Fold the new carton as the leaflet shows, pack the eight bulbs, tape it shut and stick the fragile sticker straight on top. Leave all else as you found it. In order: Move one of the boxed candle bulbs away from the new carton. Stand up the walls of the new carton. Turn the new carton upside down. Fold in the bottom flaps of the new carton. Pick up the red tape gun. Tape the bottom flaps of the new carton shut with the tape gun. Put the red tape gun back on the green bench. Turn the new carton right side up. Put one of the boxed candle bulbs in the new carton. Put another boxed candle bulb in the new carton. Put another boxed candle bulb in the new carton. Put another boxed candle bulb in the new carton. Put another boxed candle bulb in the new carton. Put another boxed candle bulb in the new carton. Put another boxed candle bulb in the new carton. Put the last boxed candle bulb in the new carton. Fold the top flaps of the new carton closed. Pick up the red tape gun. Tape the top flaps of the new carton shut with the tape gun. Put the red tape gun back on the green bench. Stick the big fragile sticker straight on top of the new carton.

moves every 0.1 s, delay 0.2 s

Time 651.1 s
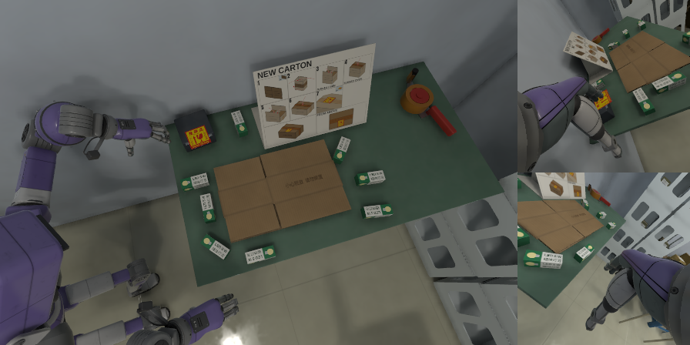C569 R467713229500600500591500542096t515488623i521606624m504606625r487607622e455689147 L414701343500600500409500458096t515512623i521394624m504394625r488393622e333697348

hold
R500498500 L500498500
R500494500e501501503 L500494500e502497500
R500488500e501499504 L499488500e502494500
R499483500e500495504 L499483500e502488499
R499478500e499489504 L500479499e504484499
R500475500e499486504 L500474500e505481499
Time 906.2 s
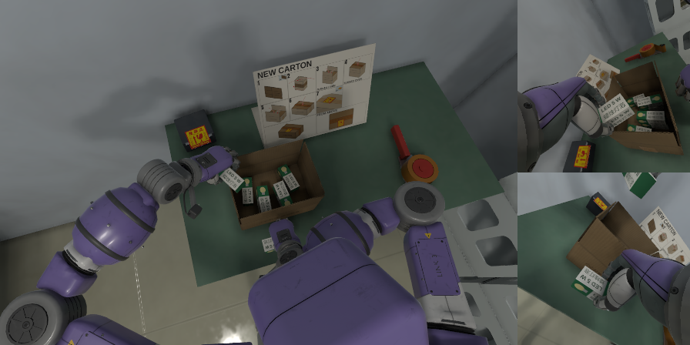C569 R520709277523597494469513594031t515522625i521569626m504569625r487568621e587649284 L480679314509599510428514432031t516476624i521430625m504430625r488431622e412634234

R546461525490496492500 L529506510499506501500
R548462525490496494500 L529506510499506501500
R549463524491494498500e552479477 L528506511499506502500
R550464524492493503500e556484470 L528506511499506502500
R552465525493492507500e557491464 L528506511499505502500
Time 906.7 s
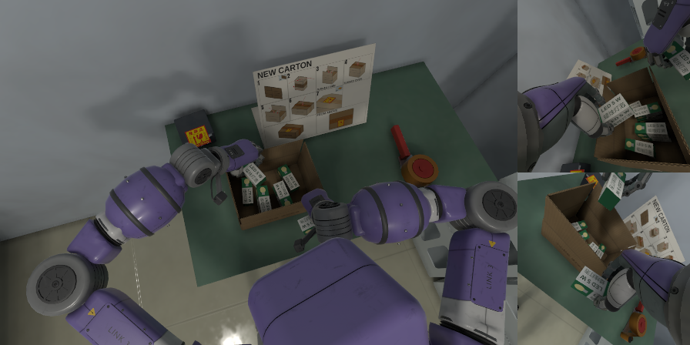C569 R544689289536591481464532588031t515522624i521568626m504569625r487568621e612635278 L494682319507599507421510440031t516476624i521430625m504430625r488431622e421633248

R554469525495492510500e554500460 L528506510499505502500
R555473524500490515500e554507452 L528507510498506502500
R558477525506489520500e554511442 L529507511498506502500
R555486523513489521500 L528505511499506502500
R553494521518491521500 L528505510499506502500
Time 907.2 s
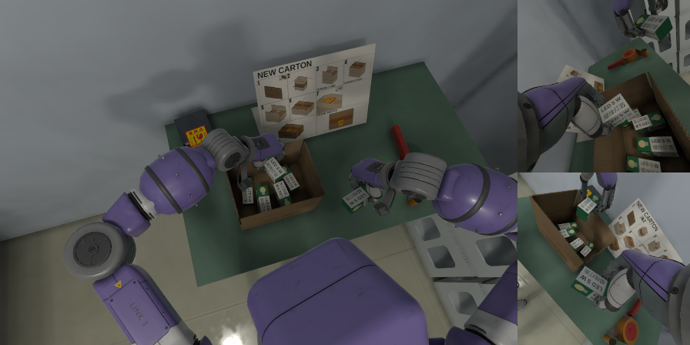C569 R571674302517597482444524579031t515522624i521568626m504569625r487568621e641635255 L508686325504600503415505448031t516476624i521430625m504430625r488431622e433633261

R549502519521492520500 L527507510499506501500
R545505518522494518500 L526506510499505501500e527501517
R528504511515497510500 L516504506499503501500
R512502505
hold
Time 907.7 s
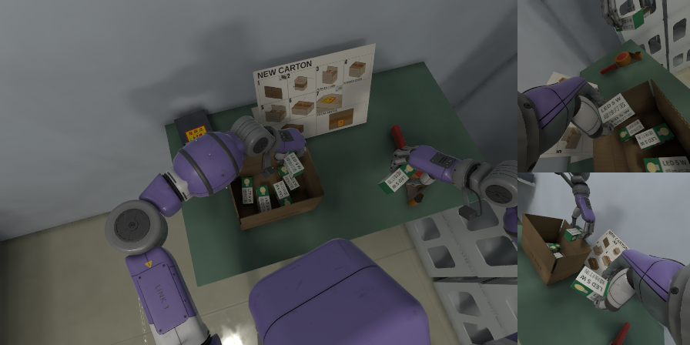C569 R593674313486598515433480572031t515522624i521568626m504569625r487568621e655641227 L521689330501600501410502456031t516476624i521430625m504430625r488431622e445634270

R498500500 L499500500
hold
hold
hold
L501499500
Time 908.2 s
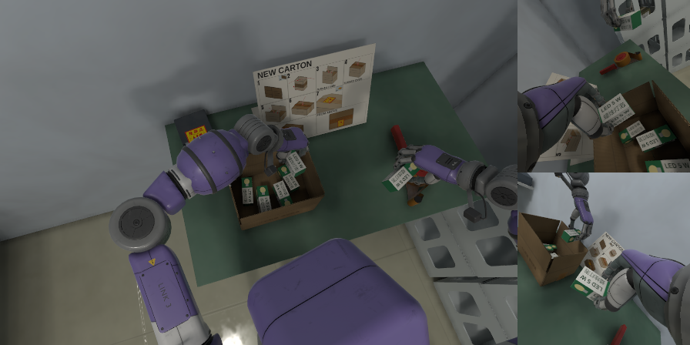C569 R593674313486598515433479571031t515522624i521568626m504569625r487568621e655641227 L521689330502600501410502456031t516476624i521430625m504430625r488431622e445634270

R499500499
hold
hold
hold
L500520498500501500500
L500539497
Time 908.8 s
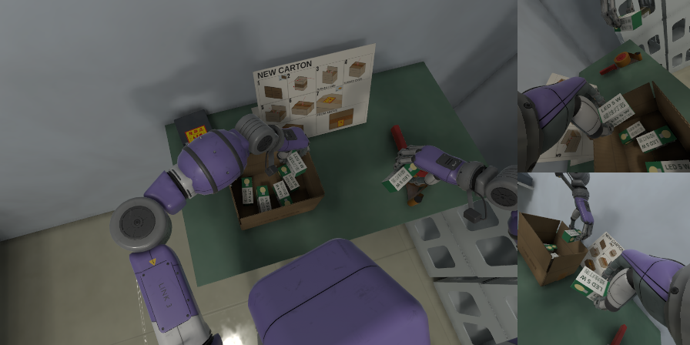C569 R593674313486598515433479571031t515522624i521568626m504569625r487568621e655641227 L522688330502600501410502456031t516476624i521430625m504430625r488431622e446634270

L501551499
L504548503e508523505
L507548505e513523506
L509547506e517526506
L508547506e516528504
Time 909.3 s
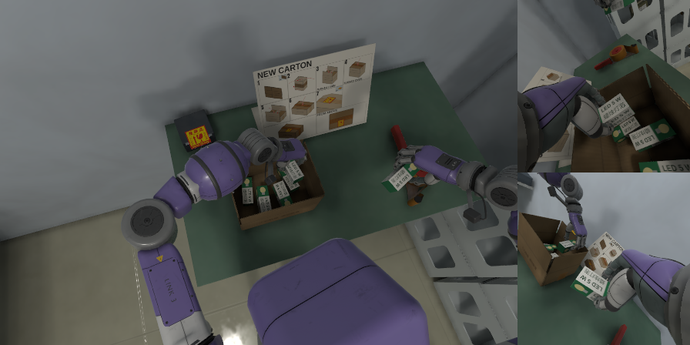C569 R593674313486598515433479572031t515522624i521568626m504569625r487568621e655642227 L523709330502600500410502457031t516476624i521430625m504430625r488431622e448646272

L505546503e514527502
L502536501
L501518501t499491498i500505499m501502499r499501499
R500500500 L500508500t500497500i500502500m500501500r500501500
Lt500501500i500499500m500499500r500499500
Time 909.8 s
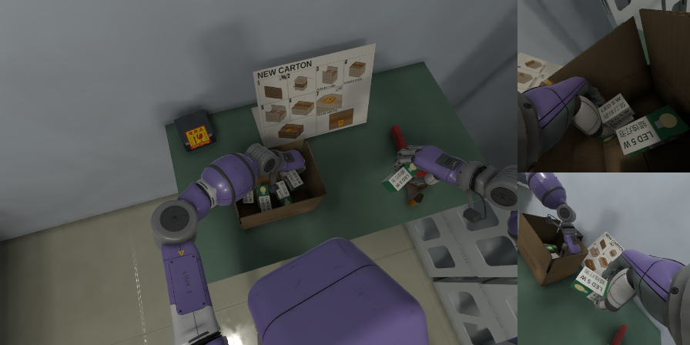C569 R593674313486598515433479571031t515522624i521568626m504569625r487568621e655641227 L525730332502600501410502457031t516476624i521430625m504430625r488431622e455657273

Lt500501500i500498500m500498500r501499500
Lt500501500i500498500m500497500r500498500
Lt500502500i500497500m500497500r500497500
Lt500503500i500497500m500496500r500496500
Li500498500m500496500
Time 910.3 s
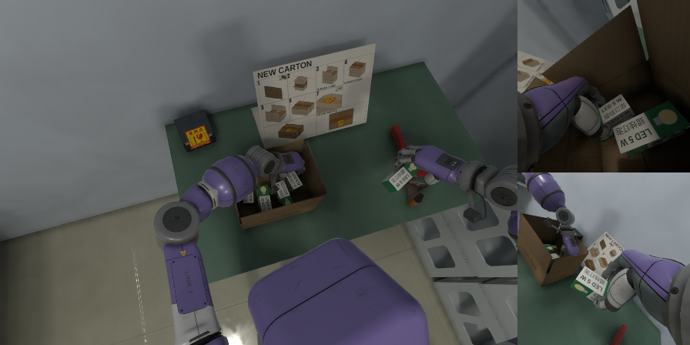C569 R593674313486598515433479572031t515522624i521568626m504569625r487568621e655641227 L525731332502600501410502457036t516478625i521427625m504428625r488429621e455658273

Lm500496500
Li500501500
Lm499497500
hold
R497501502500499500500 L500497500
R482504513499494499500 L499479499m500499500
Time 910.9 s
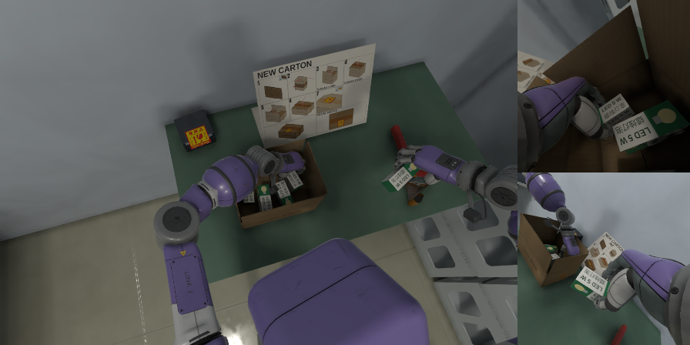C569 R593674313486598515433479571031t515522624i521568626m504569625r487568621e655641227 L525731332502600501410502457041t515481625i521426625m503424625r488425621e455658273

R464507525498488498500 L498458498
R452509531498485497500e476503557 L495446498m500501500e485466499
R449509529499484497500e471502555 L493446496t500501500i500499500m501502500r500498500e485466497
R448508524499485496500e468502551 L492445494e486468495
R448508519499485497500e465503547 L492446494e486472493
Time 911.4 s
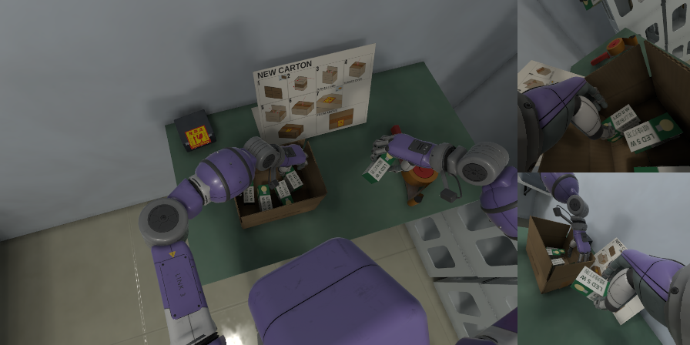C569 R575677324487599510420484557031t515522624i521568626m504569625r487568621e646643248 L524711331502600501410502457042t515481625i521426625m503424625r488425621e449645272

R445509516499485497500e462503543 L486449492500499500500i500499500e482474490
R445509513499486497500e460503539 L476456490500497499500e475477484
R443508508499486497500e458502536 L462465486502493497500
R444508504500486497500e458503531 L450480481502489497500
R444507500500486498500e457502527 L444486479502488496500
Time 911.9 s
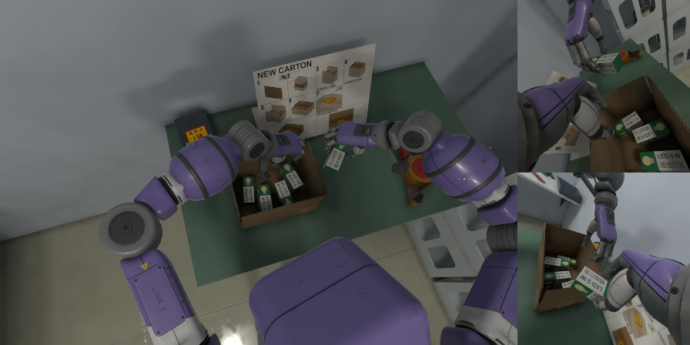C569 R547682331491599504407490534031t515522624i521568625m504569625r487568621e625644270 L514687326503600503412504452042t515482625i521424625m504425625r488424621e437633264

R443506498500486498500 L443486479503487496500
R444507494499486497500 L443488479503487496500
R444507491499486497500 L443488479502488496500
R445506487500486498500 L443487480502488496500
R445506484500486498500e452500510 L442486480503488496500
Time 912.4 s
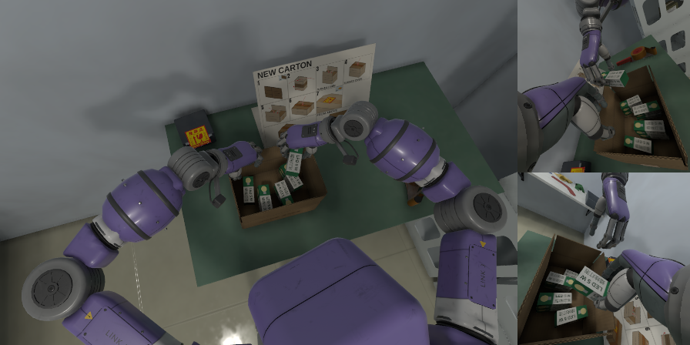C569 R518686329495600501401495510031t515522624i521568626m504569625r487568621e601646282 L485680315509599510426513434042t515482625i521424625m504425625r488424621e414633239

R446505482500487498500e452498507 L443487480503488497500
R450504482500487498500e453498504 L447488481502488497500
R469504488500492499500e471502501 L467493487501492498500
R488501496e489500500
hold
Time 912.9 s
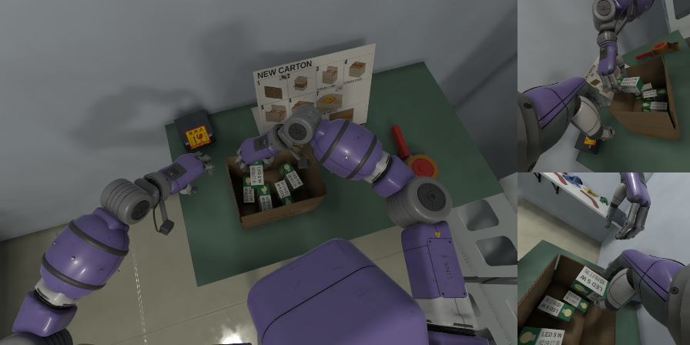C569 R493688320499600500401499487031t515522624i521568626m504569625r487568621e578646285 L458674305513598517442521422042t515482625i521424625m504425625r488424621e406638213

hold
hold
L499500500
R499500500 L498500500
L498500501
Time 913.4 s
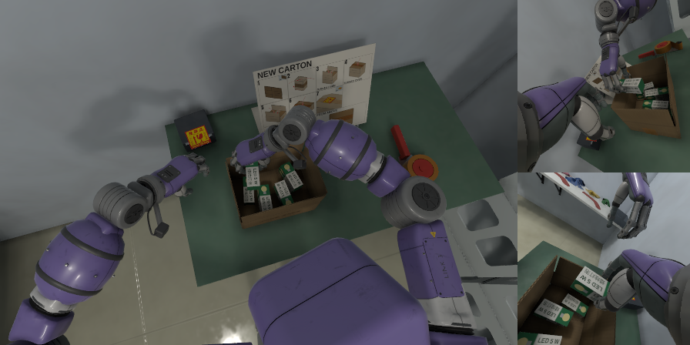C569 R493688320498600500401498487031t515522624i521568626m504569625r487568621e578646285 L458674305512598517442521422042t515482625i521424625m504425625r488424621e406638213

R499500500
hold
hold
Rt499512498m500499500
R501506502
R503524506
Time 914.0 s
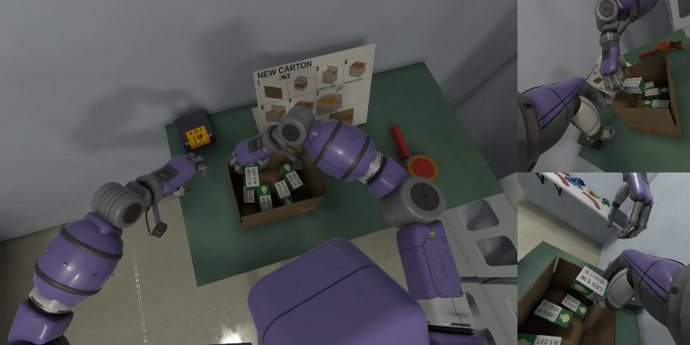C569 R493689320498600500401498487031t515522624i521568626m504569625r487568621e577646285 L458674306512598517441521422042t515482625i521424625m504425625r488424621e406638213

R503540507
R499548505 L500500500
R494548502e490523496
R490549501e485522494
R490548501e481523493
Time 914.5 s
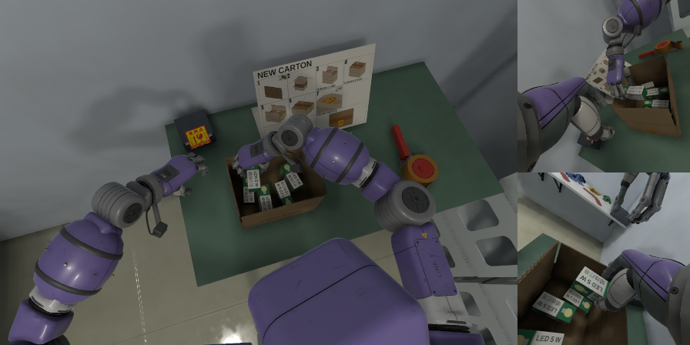C569 R493705323498600500401498487031t514522624i521568625m504569625r487568621e574656284 L458674306512598517441520422042t515482625i521424625m504425625r488424621e406638213

R492546501e481523492
R496545500e483522491
R498531500
R499516500t500507499i500496499r501499500
Rt500501500i500499500m500500499r500499500
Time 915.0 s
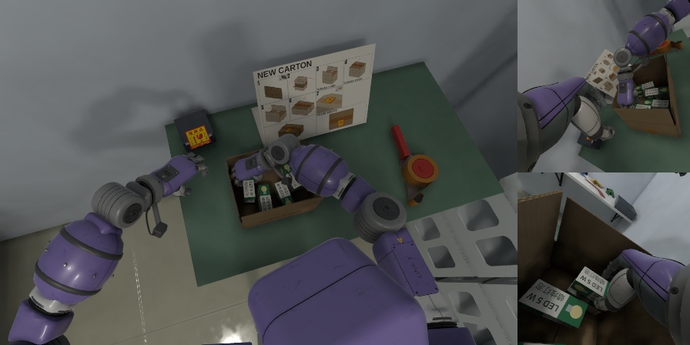C569 R489729323498600500401498487031t514522624i521568625m504569625r487568621e565667280 L458674306512598517441521422042t515482625i521424625m504425625r488424621e406638213

Rt500499500i500501500m500501500r500501500
Rt500499500i500502500m500502500r500502500
Rt500499500i500502500m500503501r500503500
Rt500498500i500503500m500504500r500503500
Rt500496500i500506500m500507500r500506500
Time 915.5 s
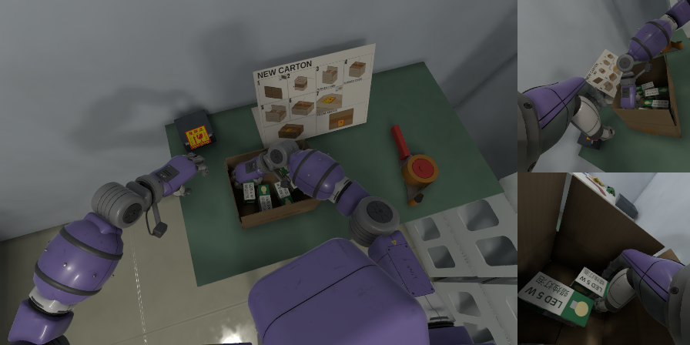C569 R489731323498600500401498487035t514520625i521570626m504570625r487570622e565668279 L458674306512598517441521422042t515482625i521424625m504425625r488424621e406638213

Rt501498500m500507500
Rm500506500
Rm500504500
hold
hold
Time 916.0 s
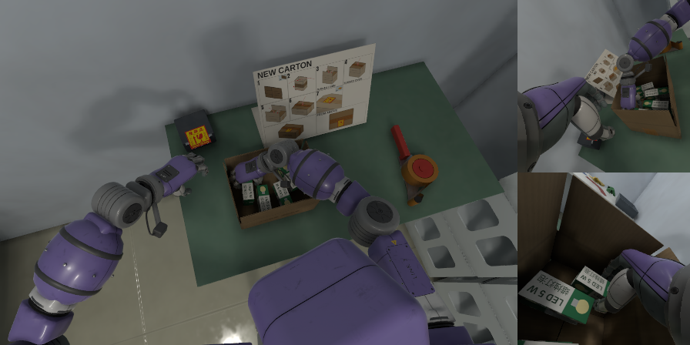C569 R489731323498600500401498487044t515517625i521576626m504577625r487576622e565667279 L458674306512598517441521422042t515482625i521424625m504425625r488424621e406638213

R500493500
R501474500
R503455500t500501500
R506447499m500500501
R508449499m500498500e519472508
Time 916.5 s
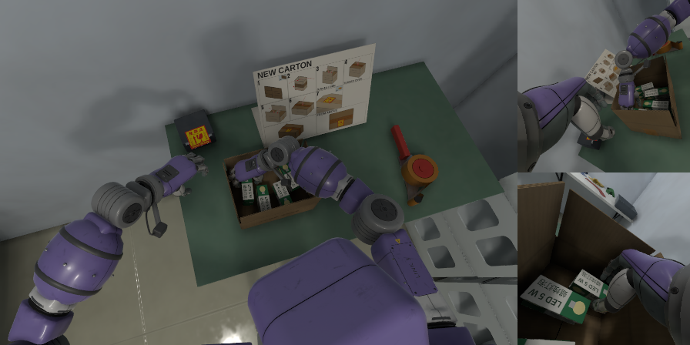C569 R490721323498600500401498487045t515517625i521576626m504579625r487576622e569663281 L458674306512598517441521422042t515482625i521424625m504425625r488424621e406638213

R509449500m500497500e517471507
R509448500e514471505
R508448499e512473503
R506457499
R504477499
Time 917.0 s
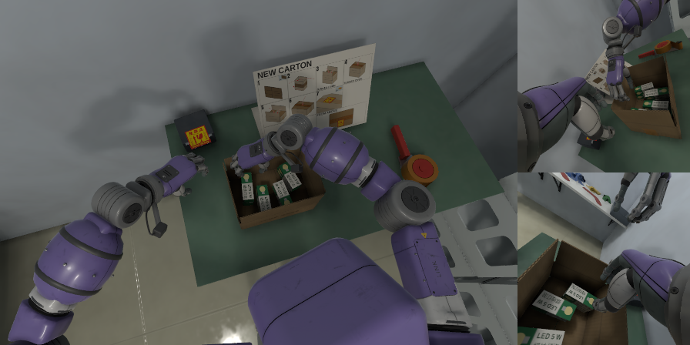C569 R494694323498600500401498488043t515518625i521576626m504576625r487576622e577649285 L458674306512598517441521422042t515482625i521424625m504425625r488424621e406638213

R501492500
hold
hold
hold
hold
R501501500
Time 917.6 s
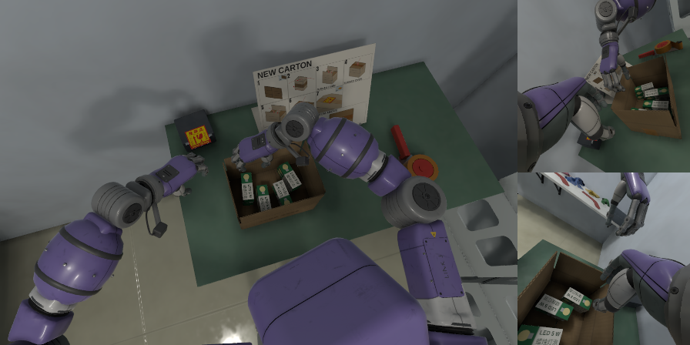C569 R495688322498600500401498487043t515518625i521576626m504576625r487576622e578646285 L458674306512598517441521422042t515482625i521424625m504425625r488424621e406638213

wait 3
Lt502499500i500498500m500499500
Lt524487499i500488500m500491502r500497501
Lt546466488i503458492m500471503r499481501
Lt550446472i504447482m500440490r497458495
Lt526436458i505450473m500438479r495443481
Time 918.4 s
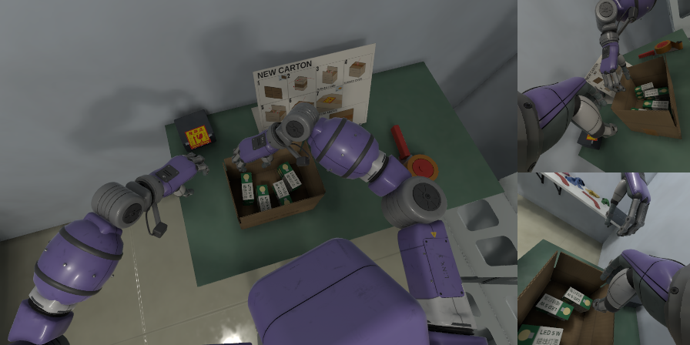C569 R495689323498600500401498487043t515518625i521576626m504576625r487576622e578646285 L458674306512598517441521422044t540470624i522408625m504413628r487418623e406638213

Lt494443459i502476483m500455476r496454477
Lt489468474i501489491r498479486
Lt487485490i501495495m500492492r499491492
Lt493496499i501495495r500495495
Rt502501500i500502500
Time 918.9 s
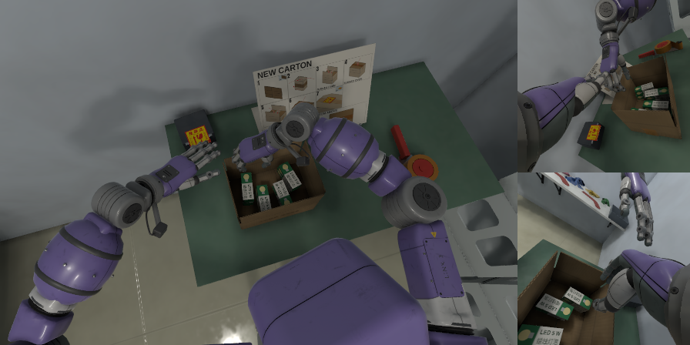C569 R495689323498600500401498487043t515518625i521576626m504576625r487576622e578646285 L458674306512598517441521422030t561398574i526359600m504348604r483359602e406638213

Rt523509499i501515500m500509502r500503500 Lt497499500r500497496
Rt546532489i503538493m500529503r499515502 Lr500498498
Rt550553472i505557477m500560490r497545494
Rt528566458i505550472m500562478r496559480 Lr500498498
Rt497558458i503526481m500544476r496548476
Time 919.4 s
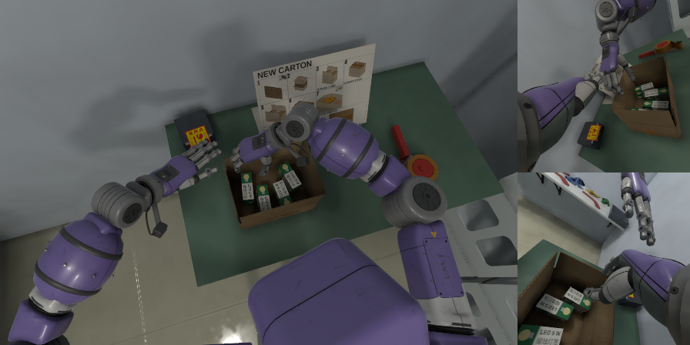C569 R495689323498600500401498487050t560545615i524614619m504608628r486595623e578646285 L458674306512598517441521422030t555396574i527356597m504346602r483354597e406638213

Rt485535475i501511490 Lr500499499
Rt490513490i500504496m500508493r499509491
Rt493505498
R504493500499502499500r500502498 L497502497500502501500
R515475501499507495500t496501501i500499500m500501498 L491506489498506503500
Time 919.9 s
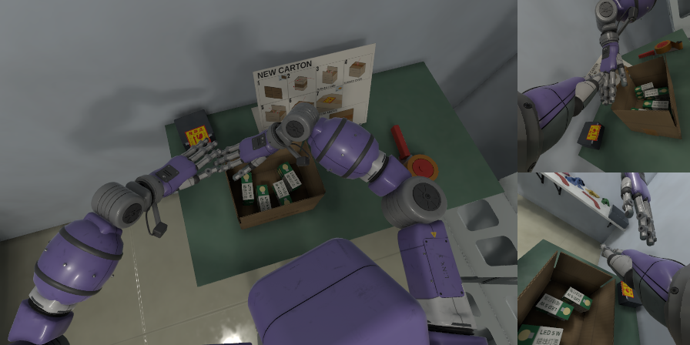C569 R495689323498600500401498487031t559602575i526643598m504653602r482644598e578646285 L458674306512598517441521422030t555396574i527356597m504346602r482353596e406638213

R530464501498512492500t498501500m500502498 L485510481496510504500
R548473500498515490500i500499500e536474497 L483513478496512505500
R560490500497515490500i501504495e546482493 L485515480496512506500
R566498501497514491500t501500500e548489490 L488519484496512506500
R568499502497513491500m500499501e545492488 L489523487495512506500
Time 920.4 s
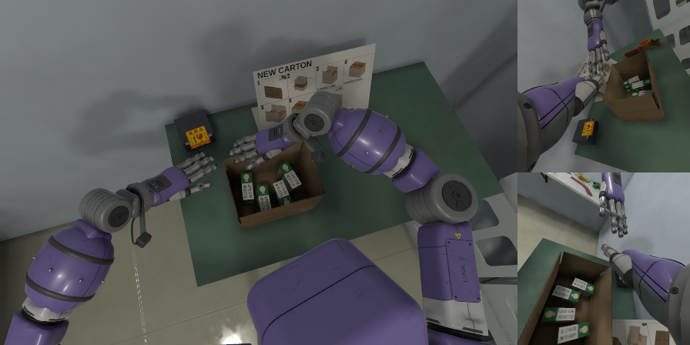C569 R514678323511599496401511507028t556604575i526639603m504655600r482645597e592636284 L451679297507599510428512431030t555396574i527356597m504346602r482353596e405640208

R567500501497513491500t499500500e543493485 L492524491495513506500
R565501501497512491500i500499500e537494485 L496525494496513506500
R565502501498513490500m500499501e536496483 L498527497496512506500
R563507501498514490500i500503496e532497483 L500529499496512506500
R559521501497515489500t501500500e526501485 L500531500496512506500
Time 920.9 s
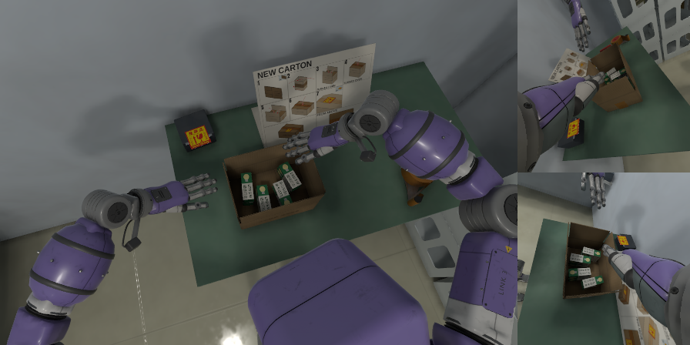C569 R549678323525596488408527529027t555604575i526638603m504654602r482645597e614633276 L447692292498600502414499449030t555396574i527356597m504346602r482353596e405640211

R546535502497515489500 L501530501496512506500
R525554502497515489500 L501532501496511506500
R508555501497511492500 L501527501496510505500
R499533500499506496500 L500514501
hold
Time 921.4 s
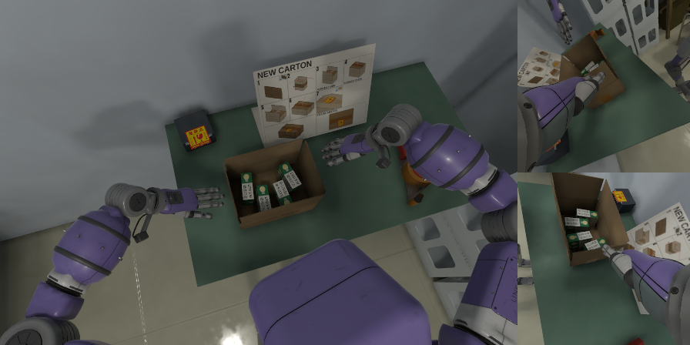C569 R568697324537590475425544549028t556604575i526640601m504653602r482645598e621638273 L447707292488599496406487468030t555396574i527356597m504346602r482353596e407641221

L500500499
R500500500500499500500
hold
hold
hold
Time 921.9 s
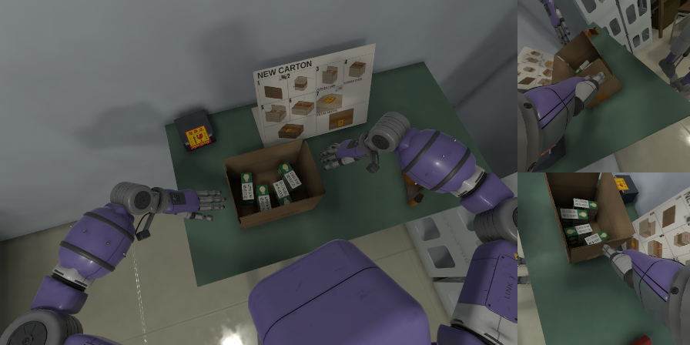C569 R568700324537589475426545550028t556604575i526640601m504653602r482645598e620639273 L447708292487599496406486469030t555396574i527356597m504346602r482353596e407642222

hold
R500499500 L501499500
R500499500
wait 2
R490500497 L511500500
R480500495 L521501501500499500500
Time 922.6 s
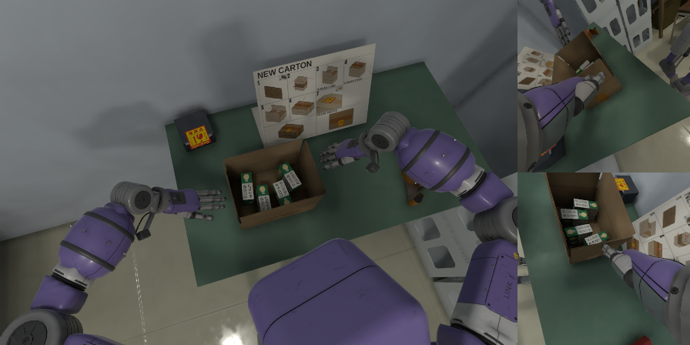C569 R568699324537589475426545550028t556604575i526640601m504653602r482645598e621639273 L447708292487599496406487469030t555396574i527356597m504346602r482353596e407642222

R474500494500499500500 L525503503501499498500e502497508
R475501494e487496508 L524506505502499497500
R476502493500499500500 L522508505501500496500
R476503493i503504494 L521511505501500496500
R475508493i504506492 L520515506501500496500
